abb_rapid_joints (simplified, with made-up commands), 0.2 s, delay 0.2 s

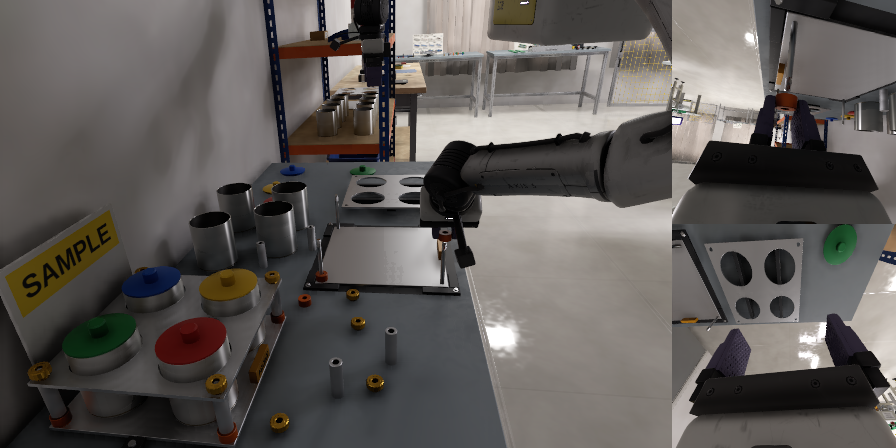R joints -42 119 15 137 82 -54 64, 331 -338 325, 0 0 -100, 0 -100 0, 94. L joints 3 61 -50 123 72 -50 120, 243 204 126, -9 -61 -79, 99 -15 0, 23. Torso joints 537. Base. Camera 421 908 471, 3 -91 -42, -100 0 -5
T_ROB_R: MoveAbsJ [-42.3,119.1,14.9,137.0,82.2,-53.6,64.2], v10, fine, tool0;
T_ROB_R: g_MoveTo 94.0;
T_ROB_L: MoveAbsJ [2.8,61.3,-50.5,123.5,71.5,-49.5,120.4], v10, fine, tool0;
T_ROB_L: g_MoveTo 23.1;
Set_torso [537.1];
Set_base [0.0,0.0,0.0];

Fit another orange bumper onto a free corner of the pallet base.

T_ROB_L: MoveAbsJ [2.4,59.9,-51.1,121.5,70.9,-49.0,119.3], v40, fine, tool0;
T_ROB_L: g_MoveTo 15.0;
